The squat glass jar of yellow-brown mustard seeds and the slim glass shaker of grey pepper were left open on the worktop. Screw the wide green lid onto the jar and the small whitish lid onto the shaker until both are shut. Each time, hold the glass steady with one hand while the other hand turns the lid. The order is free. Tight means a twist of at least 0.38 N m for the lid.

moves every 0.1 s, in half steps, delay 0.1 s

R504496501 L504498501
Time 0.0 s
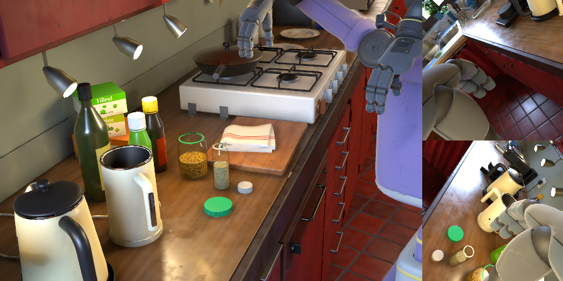C525 R525582559500600501436500423082t517489604i526592607m507592607e563562643 L582591485501600500563500577083t517511604i526408607m507408607e660563464

Lt500502499i500498499m500498499
Lt500508497i500492496m500492496
Lt499513492i500485491m500485491
Lt498516489i500484488m500484489
Lt499513489i500487489m500490492
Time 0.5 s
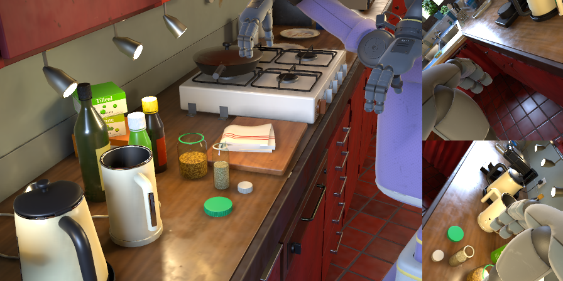C525 R525581559500600501436501423082t517489604i526592607m507592607e563562643 L582591485501600500563500577083t516521599i526397601m507397601e660563464

Lm500492494
hold
Lt501502498m500498498
Rt500501500i500499500m500499500 Lt501500500i500501501m500501501
R499502498t500511501i500488500m500488500 L498502507503500503500t501494506i500512509m500512509
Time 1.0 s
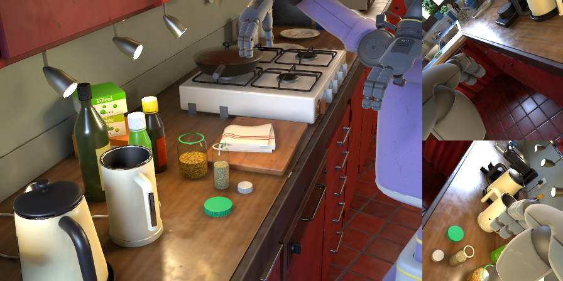C525 R525582559500600501436501423082t517489604i526592607m507592607e563562643 L582591485501600500563500577083t516531591i526387592m507387592e660563464

R494510495 L491512517506502507500t501489509
R489522491i500489500m500489500 L478524532514502512500i500512509m500512509
R483532486500498500500t500506500i500496500m500496500 L467536545523504520500t500493504i500512507m500512507e489522497
R476540482t500502500i500499500m500500499 L461548558532506530500t500496502i500512505m500512505e493528490
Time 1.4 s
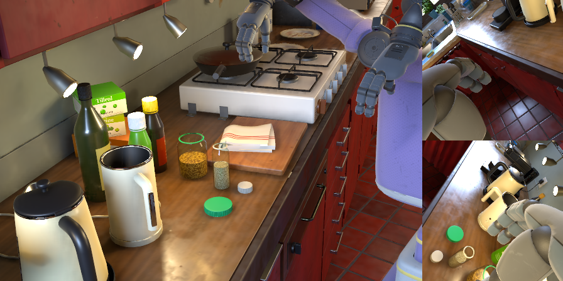C525 R523585557500600501436501423064t517500605i526579607m507579607e562563643 L578595490494600507564498577083t517521599i526400602m507400602e658565464

R471548479500498500500t500512501i500493500m500496500 L458554563539506539500t500495502i500512503m500512503
R468554476498496501500t500502500i500499500m500499500 L456556563544508543500t500494503i500511501m500511501
R465558473499496502500t500511500i500493500m500496500 L456554561549508544500t500493504i500506501m500506501
R465558473499496502500t500497500i500499500m500499500 L459552558549508544500t500493503i500505500m500505500
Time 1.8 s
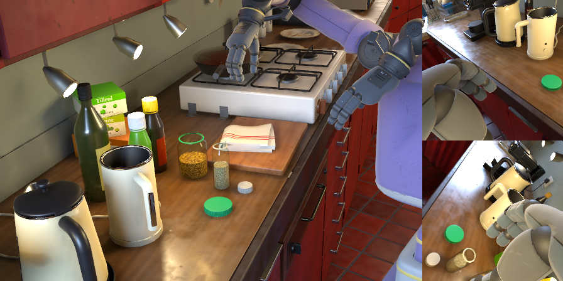C525 R515597552500600500438500421054t517507606i526577607m507577607e557566640 L567607504469588536569495572083t517515602i526415606m507415606e657576460

R465556475500496500500t500497500i500500499m500500499 L459554560549510546500t500489503i500503500m500503500
R466556477500496500500i500501500m500501500 L459554560547510547500t500489502e492626500
R465558475498496501500i500501500m500501500 L458556563547508547500t500495502i500505500m500503500e489634520
R466558477498496501500 L456556563547508545500t500488503i500511500m500506500e489630539
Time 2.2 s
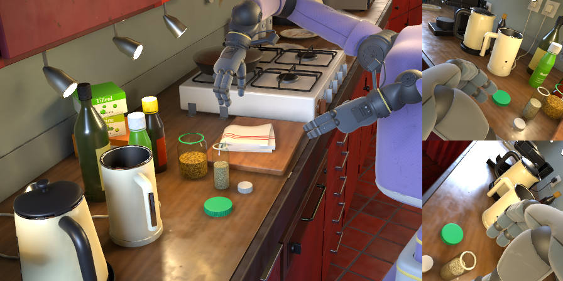C525 R507610547500600501441501419055t517505606i526576606m507576606e552568634 L556618518448555565576495565069t517503606i526419606m507419606e655600457

R469556480 L454556564546508543500t500498500i500502500m500501500e487626560
R476552482498498501500 L454554564540506538500t500490500i500505500m500502500e486622579
R483546486 L456554563535506533500t500505498i500495500m500495500e489624603
R489538491501498502500 L463544553526504526500t500505499i500498500m500497500
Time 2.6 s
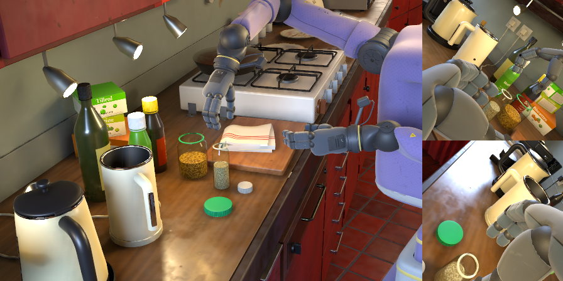C525 R500623542501600500443500418056t517505606i526576606m507576606e548570628 L545630532441515580580498560057t517496607i526423607m507423607e652627469

R497526497501498502500 L473532537515502516500t500505499i500496500m500496500
R504516499 L485518521507500508500
hold
hold
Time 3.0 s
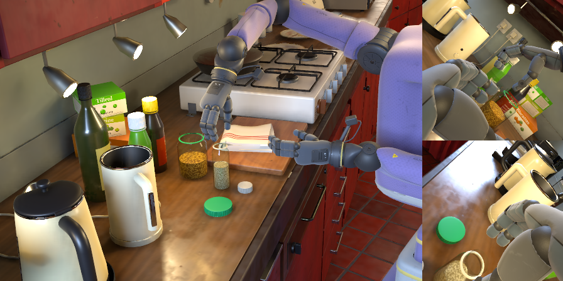C525 R499628541500600500443500418056t517505606i526576606m507576606e546571626 L540636539442501582582500558066t517501606i526419607m507419607e651643487

hold
hold
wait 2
R505494503 L504494501
R507492502 L506494500
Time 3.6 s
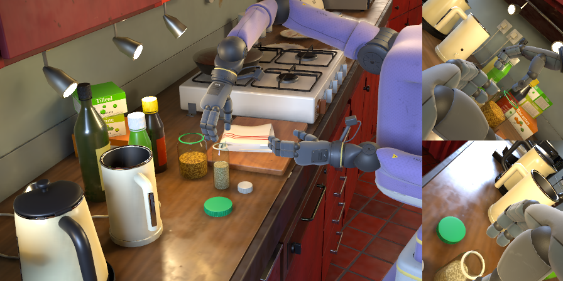C525 R499628541500600500443500418056t517505606i526576606m507576606e546571626 L540636539442501581581500558066t517501606i526419607m507419607e652643488

hold
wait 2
R502498501
R500502500
R499504498
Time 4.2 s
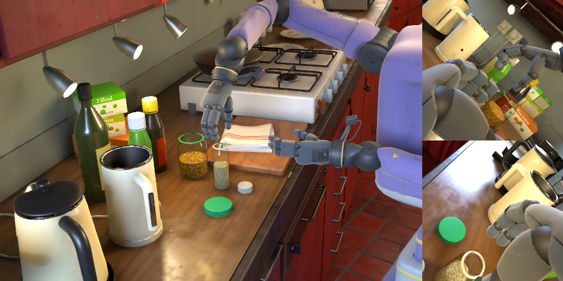C525 R499628541500600500443500418056t517505606i526576606m507576606e546571626 L540636539442501581581500558066t517501606i526419607m507419607e652643487

R499506498
R500506500
R501506502
R502506501
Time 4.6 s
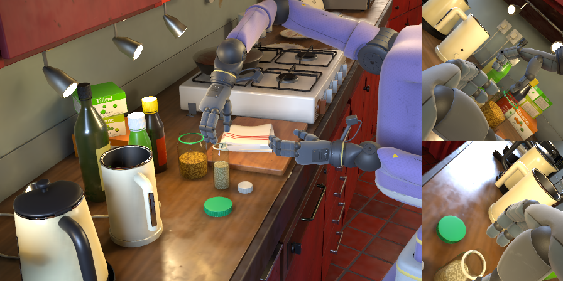C525 R498630541500600500443500418056t517505606i526576606m507576606e546571625 L540636539442501581581500558066t517501606i526419607m507419607e652643487

R504506501
R504506501
R504506501
R504508501
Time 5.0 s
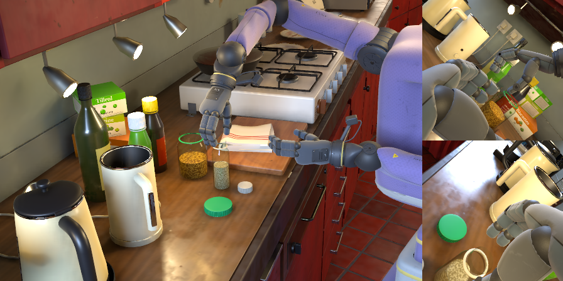C525 R498632541500600500443500418056t517505606i526576606m507576606e545572625 L540635539442501581581500558066t517501606i526419607m507419607e652643487

R504506501
R504506501
R504506501
R504506501
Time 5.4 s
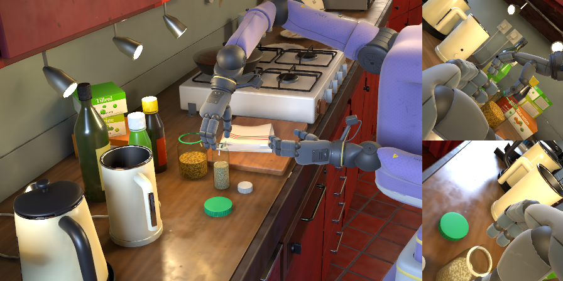C525 R498634541500600500443500418056t517505606i526576606m507576606e545572625 L540635539442501581581500558066t517501606i526419607m507419607e652643487

R502506501
R502504501
hold
R504498501
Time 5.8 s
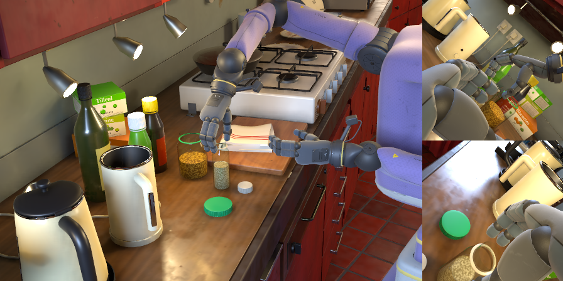C525 R498636541500600500443500418056t517505606i526576606m507576606e545573624 L540635539442501581581500558066t517501606i526419607m507419607e652643487

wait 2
Rt500508500i500492500m500492500
Rt500511500i500488500m500488500
Rt500511500i500488500m500488500
Rt500510500i500488500m500488500
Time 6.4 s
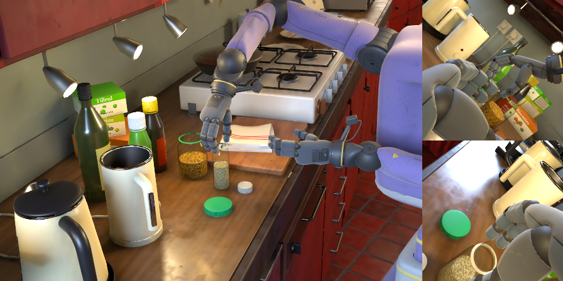C525 R498636541500600500443500418044t517510606i526570607m507570607e545573624 L540635539442501581581500558066t517501606i526419607m507419607e652643487

Rt500509500i500488500m500488500
Rt500509500i500488500m500488500
Rt500498500i500501500m500494500
Rt501511497i500494497m500497498
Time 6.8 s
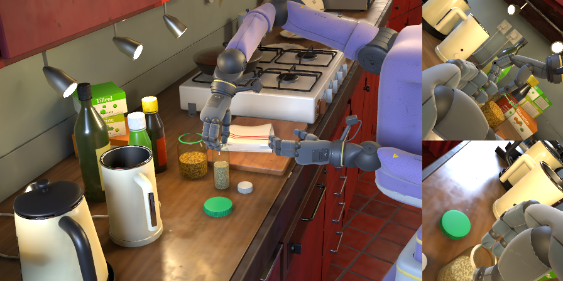C525 R498636541500600500443500418025t516517606i526558607m507557607e545573624 L540635539442501581581500558066t517501606i526419607m507419607e652643487

Rt503528491i500485492m500493496
Rt505540483i500476487m500487494
Rt506539482i500475486m500486494
Rt507539482i500473486m500484494
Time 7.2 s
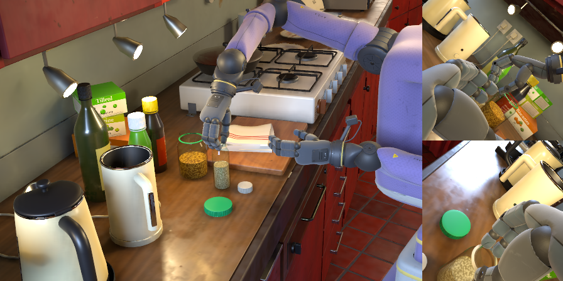C525 R498636541500600500443500418022t515520605i526557606m507557606e545573624 L540636539442501581581500558066t517501606i526419607m507419607e652643487

hold
hold
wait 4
R504480501
R506464500
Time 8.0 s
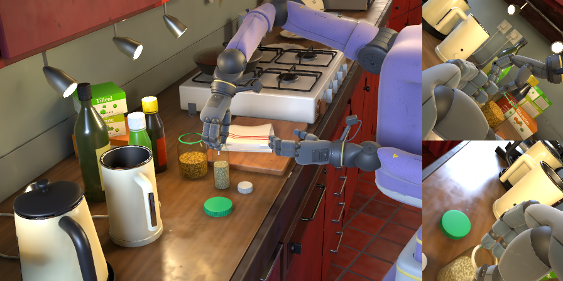C525 R498636541500600500443500418021t515520605i526557607m507557607e545573624 L540636539442501581581500558066t517501606i526419607m507419607e652643487

R518448503
R533440507
R563448515e521494536
R589466519e526502546
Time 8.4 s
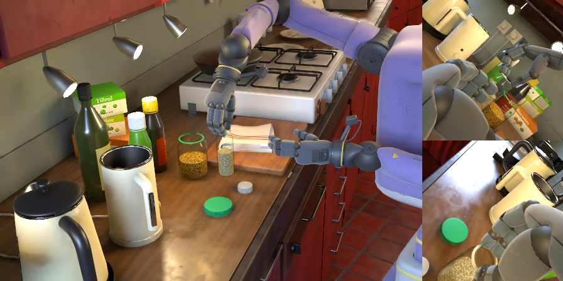C525 R503625542500600500443500418021t515520605i526557607m507557607e547571628 L540635539442501581581500558066t517501606i526419607m507419607e652643487

R602482522e527510548
R604492519499500498500e526504540
R604494505e521488521
R599494487
